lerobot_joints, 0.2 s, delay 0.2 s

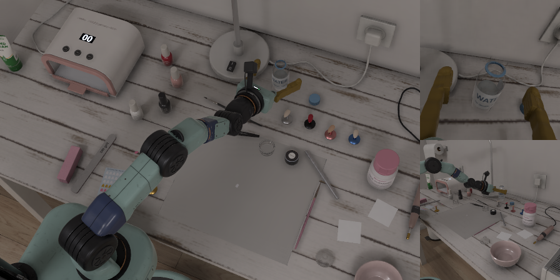R joints 19 70 61 -24 -22 -161, 631 -161 828, 92 -16 -37, -17 -99 0, 100. Torso joints 616. Camera -107 -444 1995, 39 27 -88, 41 -91 -10
{"j1.pos": 19.1, "j2.pos": 70.3, "j3.pos": 61.4, "j4.pos": -24.5, "j5.pos": -21.8, "j6.pos": -160.6, "grip.pos": 100, "t1.pos": 616.1}

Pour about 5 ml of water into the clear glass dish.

{"j1.pos": 18.7, "j2.pos": 82.5, "j3.pos": 37.3, "j4.pos": -45.4, "j5.pos": -11.7, "j6.pos": -138.5, "grip.pos": 100, "t1.pos": 616.1}
